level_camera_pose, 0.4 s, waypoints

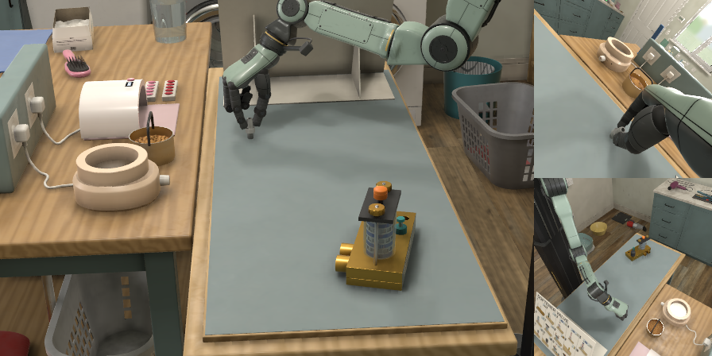R -67 751 1830, 0 100 0, -95 0 -31, 2, tips 19 39 149, 21 68 151, 8 52 90, -13 48 80. Base. Camera 808, -1 44 90, 100 3 0
R483688708500600500405500469002t500500500i500500500m500500500r500500500 B500500500

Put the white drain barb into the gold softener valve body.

R484686706500600500405500468000t502516495i502485493m500500494r500500494
